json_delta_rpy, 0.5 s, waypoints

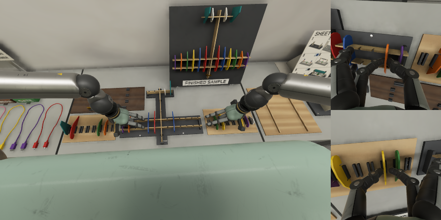R 353 -340 37, 0 14 -99, 0 99 14, 12, tips 0 -15 145, 23 101 130, 0 14 146, -23 96 135. L 356 177 56, 0 -15 -99, 0 99 -15, 0, tips 0 8 144, 23 -78 144, 0 -7 146, -23 -79 145. Base. Camera 116 -5 683, 45 -3 -89, -6 -100 0

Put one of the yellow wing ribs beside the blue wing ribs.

{"right": {"position": {"x": -0.3, "y": 0.0, "z": -3.5}, "rotation": {"roll": 0.4, "pitch": 0.1, "yaw": 0.3}, "grip": 0.10, "thumb": {"thumb_x": 0.0, "thumb_y": -0.1, "thumb_z": 0.0}, "index": {"index_x": 0.0, "index_y": 2.4, "index_z": -2.4}, "middle": {"middle_x": 0.0, "middle_y": 0.5, "middle_z": 0.1}, "ring": {"ring_x": 0.0, "ring_y": 3.7, "ring_z": -2.7}}, "left": {"position": {"x": -0.2, "y": 0.4, "z": -9.5}, "rotation": {"roll": -0.3, "pitch": 0.0, "yaw": 0.0}, "thumb": {"thumb_x": 0.0, "thumb_y": -19.0, "thumb_z": -10.0}, "index": {"index_x": 0.0, "index_y": 0.4, "index_z": 0.2}, "middle": {"middle_x": 0.0, "middle_y": 30.8, "middle_z": -19.8}, "ring": {"ring_x": 0.0, "ring_y": 0.4, "ring_z": 0.2}}, "base": {"forward": -0.1, "left": -0.4, "turn_left": 0.0}}
